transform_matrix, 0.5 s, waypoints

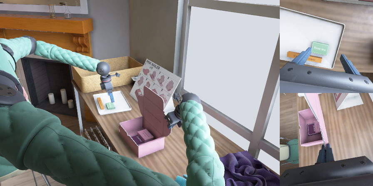R 729 -116 173, 1 54 -84, 100 -1 0, 2. L 657 439 93, 17 -4 -98, -19 -98 0, 95. Base. Camera 158 -824 796, 44 78 -45, 87 -50 0
right matrix: 0.009 1.000 0.007 0.729 0.843 -0.011 0.538 -0.116 0.538 0.001 -0.843 0.173; gripper: 0.002
left matrix: 0.966 -0.192 0.171 0.657 -0.189 -0.981 -0.036 0.439 0.175 0.003 -0.985 0.093; gripper: 0.095
base: 0.000 0.000 0.000

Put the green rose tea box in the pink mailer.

right matrix: 0.009 1.000 0.005 0.730 0.842 -0.011 0.540 -0.117 0.540 -0.001 -0.842 0.172; gripper: 0.000
left matrix: 0.967 -0.191 0.171 0.658 -0.188 -0.982 -0.033 0.469 0.174 0.000 -0.985 0.073
base: 0.000 0.000 0.001
